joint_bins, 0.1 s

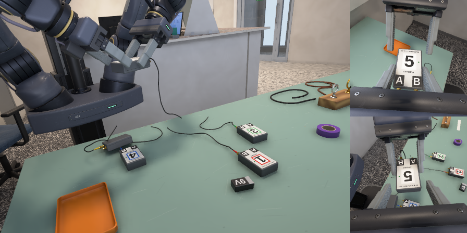R joints -5 37 7 77 26 73 81, 508 -12 291, -16 73 -66, 98 21 0, 74. L joints 0 24 10 98 29 48 92, 496 41 280, 16 -73 -67, -98 -21 0, 54. Torso joints 502. Camera 1022 -207 362, -76 52 -40, 59 80 -9

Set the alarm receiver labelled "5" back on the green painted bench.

133 123 127 124 127 138 127 173 128 128 128 128 128 127 128 104 128
